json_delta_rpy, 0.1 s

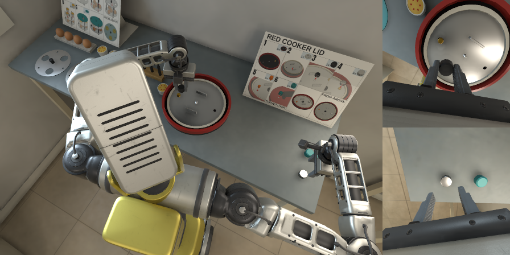R 292 -483 98, 0 0 -100, 100 4 0, 49. L 459 65 194, 0 0 -100, 11 -99 0, 28. Base. Camera -82 -144 957, 44 14 -89, 26 -96 -3

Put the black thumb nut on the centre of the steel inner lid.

{"left": {"position": {"x": 0.6, "y": -19.0, "z": -8.3}, "rotation": {"roll": 0.1, "pitch": -0.1, "yaw": 5.6}, "grip": 0.17}}
